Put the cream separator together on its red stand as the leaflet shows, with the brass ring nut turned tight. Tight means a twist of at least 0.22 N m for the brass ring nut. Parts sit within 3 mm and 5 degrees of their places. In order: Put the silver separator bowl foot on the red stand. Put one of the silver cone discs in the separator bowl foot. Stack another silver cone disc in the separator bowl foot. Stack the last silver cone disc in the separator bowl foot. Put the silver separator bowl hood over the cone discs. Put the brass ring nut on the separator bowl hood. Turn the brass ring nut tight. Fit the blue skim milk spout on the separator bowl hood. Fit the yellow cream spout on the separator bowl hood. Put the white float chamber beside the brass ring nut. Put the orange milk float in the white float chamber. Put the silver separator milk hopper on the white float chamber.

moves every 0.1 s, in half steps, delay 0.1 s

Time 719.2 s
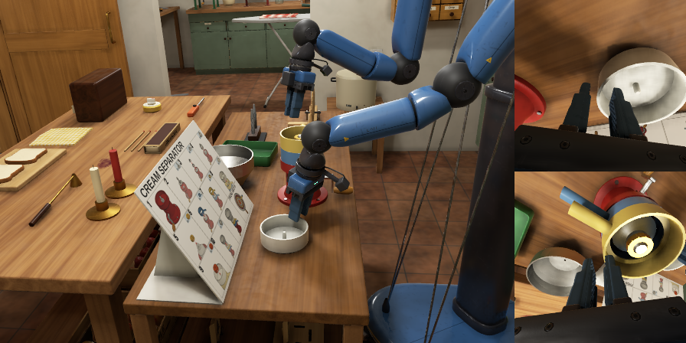C525 R521607577479597487553500415015e606583598 L519655511480597516438500422028e606570500

R508496580500534500540 L497512502
R506504577500536500540 L498506501
R503508574502536499530
R504510571502538499500
R503512569500538500500 L500498500
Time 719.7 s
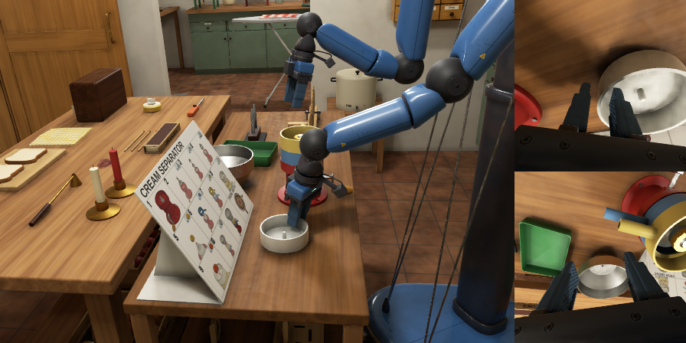C525 R523606599476597493525500403069e609583600 L518659512480597516438500422028e603568501

R501514570501538502500
R501516570503538500500
R503516569502536499500
R503516569500536500500
R503518569501536502500
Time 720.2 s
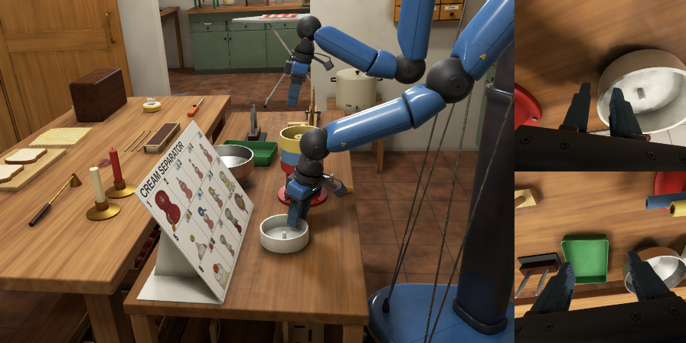C525 R524610618475597503489500401070e610583600 L518658512480597516438500422028e603568501

R503518569503536500500
R503518569502538499500
R502520568500538500500
R502522568501536502500
R503522566503536500500
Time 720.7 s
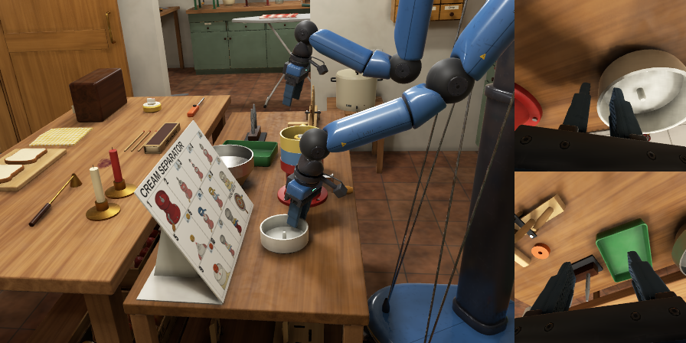C525 R524616638478597511454500411070e608583602 L518659512480597516438500422028e603568501

R503522566502536499500
R503524566500538500500
R505526565500538500500
R504528564503536500500
R503530562503536500500
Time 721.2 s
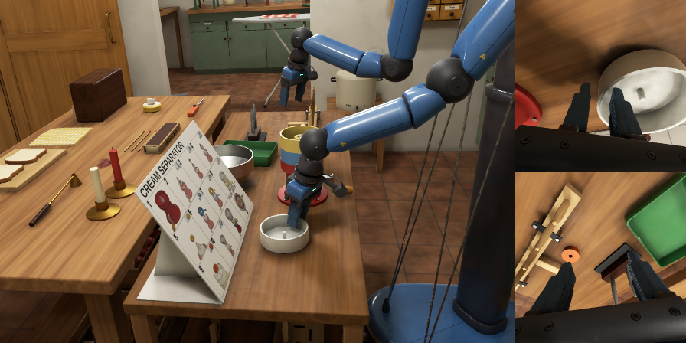C525 R525623657483597519426500433070e602582606 L518659512480597516438500422028e603568501

R503532562500536500500
R504534561500536500500
R505538558501536502500
R505544555501536502500
R506552553502536499500
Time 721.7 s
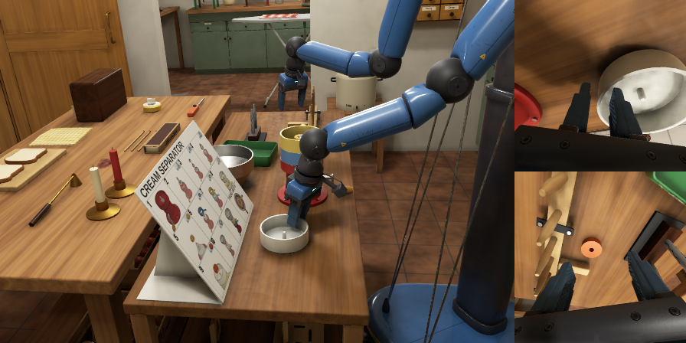C525 R526633674491597524407500463070e595581612 L518659512480597516438500422028e603568501

R504564547502530499500
R502570538500522500500
R502556523501514502500
R500538510
R501518502
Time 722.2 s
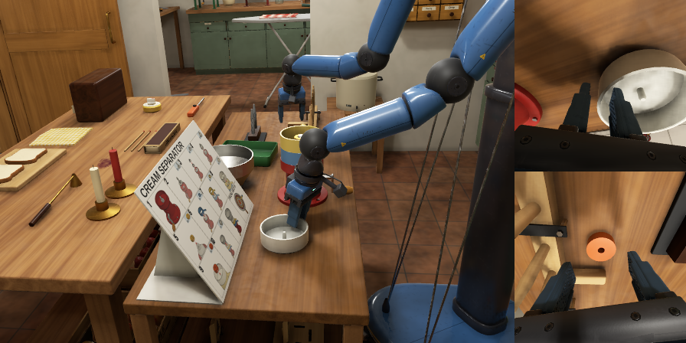C525 R527650686497597526401501488070e588578620 L518659512480597516438500422028e603568501

hold
R500498497500500500500
hold
L500500500500500500472
hold
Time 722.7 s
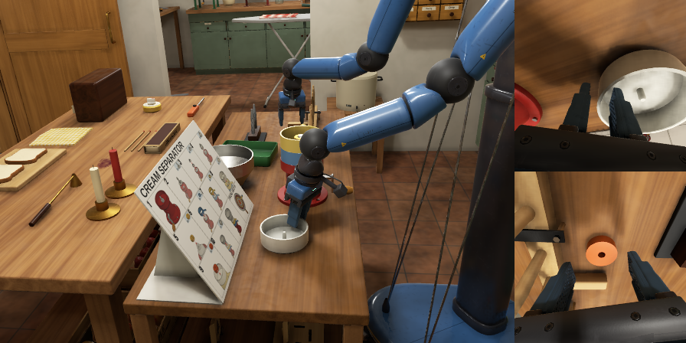C525 R527652686497597526401500488070e588577620 L519659512480597516438500422028e603568501

hold
hold
hold
hold
L500496500
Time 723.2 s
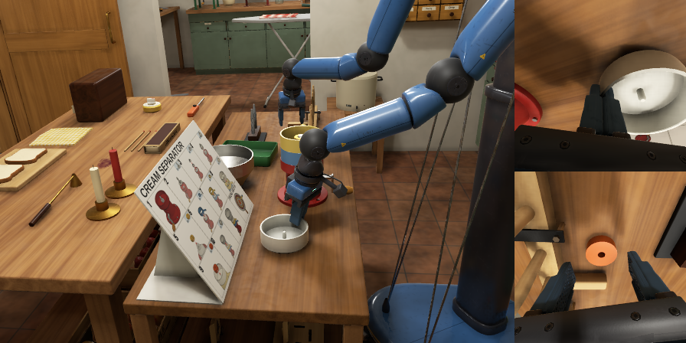C525 R527652686497597526401500488070e588577620 L519659512480597516438500422005e603568501

L500486500
L500472500
L500448500
L502426503500504500500
L501410509500510500500
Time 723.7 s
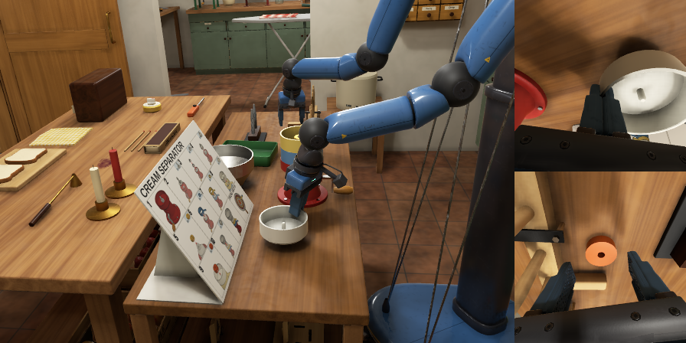C525 R527652686497597526401500488070e588577620 L518650512480597516438500422005e606570501

L500404514500514500500
L502404523500516500500
L502406533500518500500
L503408545500520500500
L504414554500520500500
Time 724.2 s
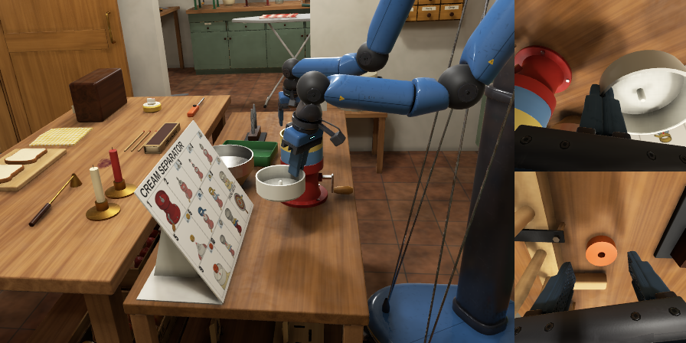C525 R527652686497597526401500488070e588577620 L519624518482597518427500432005e610572502

L504422564500520500500
L503430574502518499500
L504440581502518499500
L506450587500520500500
L506456591500520500500
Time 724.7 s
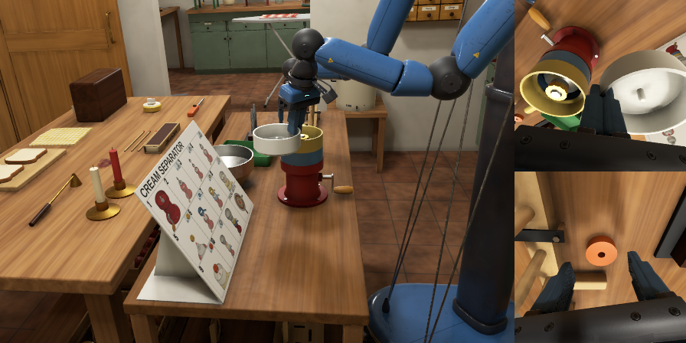C525 R527652686497596526401500488070e588577620 L520604538486597522416500446005e605569509

L506462594500518500500
L505472593501518502500
L506484587501516502500
L506502570500510500500
L504520551500506500500
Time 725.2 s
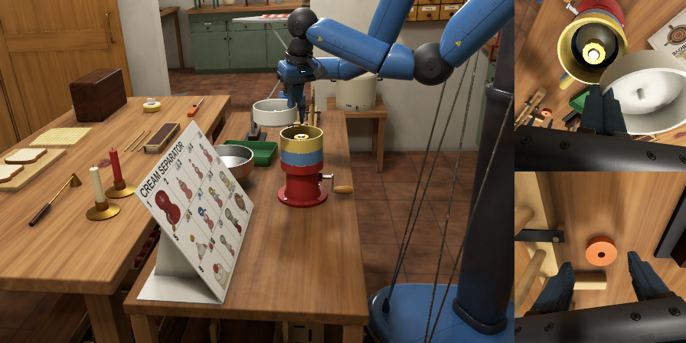C525 R527652686497597526401500488070e588577620 L522597563490597523408500461005e599563520

L503526528
L501524509
L500514500
hold
hold
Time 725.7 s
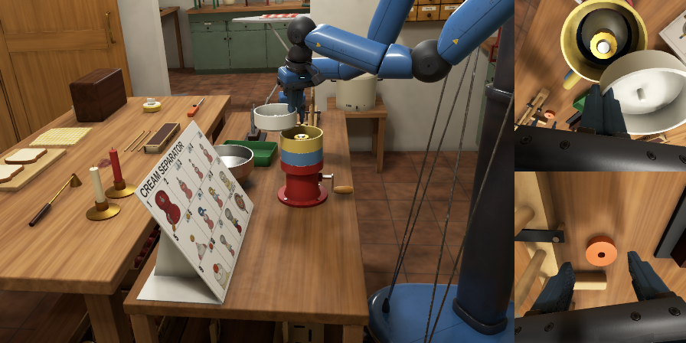C525 R527652686497597526401500488070e588577620 L522603568491597524407500463005e600562523

hold
L512496499
L525494497
L544494493
L560496491500502500500
L562502490
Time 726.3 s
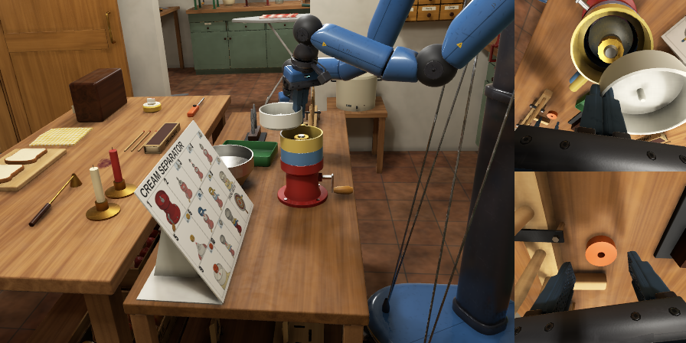C525 R527652686497597526401501488070e588577620 L527602568490597524407500462005e604565522

L551510493
L534522496
L519530499
L507528500
L500522500
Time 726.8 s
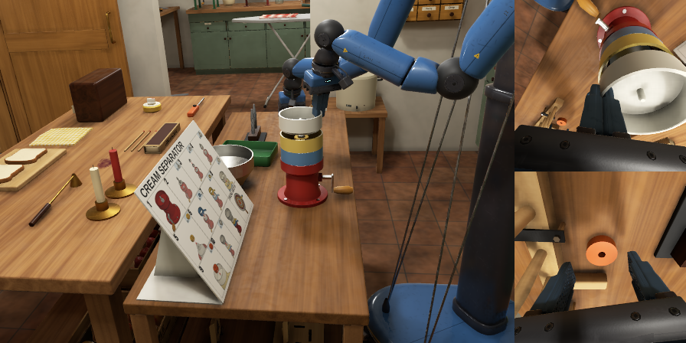C525 R527652686497597526401500488070e588577620 L539606566491597524407500463005e614572519

L500514500
L502510499500500500510
hold
hold
hold
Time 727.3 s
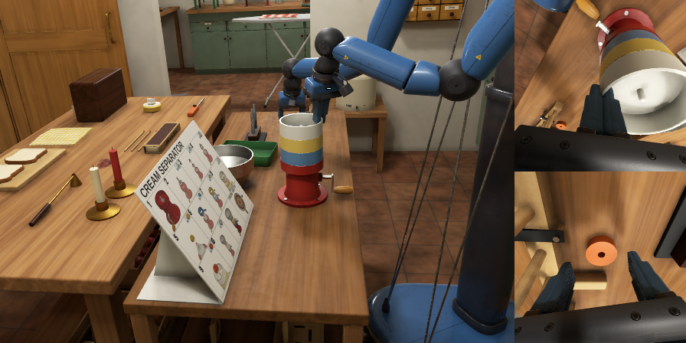C525 R527652686497597526401500488070e588577620 L540610566491597524407500463005e615573518

hold
hold
hold
hold
hold
R500508503 L500486497
